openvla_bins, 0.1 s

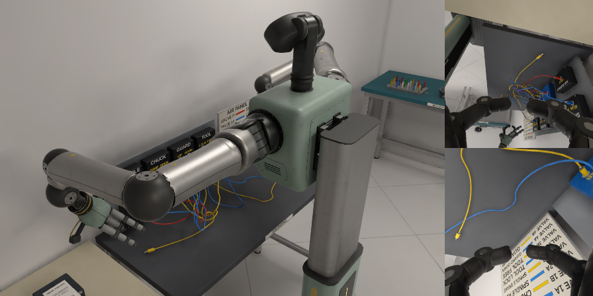R 139 -27 1808, -14 66 74, -99 -15 -6, 16, tips 0 -18 129, 23 100 131, 0 16 131, -23 102 129. L -315 224 1174, 32 50 80, -84 -24 48, 17, tips 0 18 128, 23 -100 131, 0 -16 131, -23 -100 131. Base. Camera 1077, -2 -88 -47

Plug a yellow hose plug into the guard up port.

145 130 143 129 142 133 33 128 128 128 128 128 128 128 128 128 128 128 128 128 128 128 128 128 128 35 128 128 128 128 128 128 128 128 128 128 128 128 128 128 128
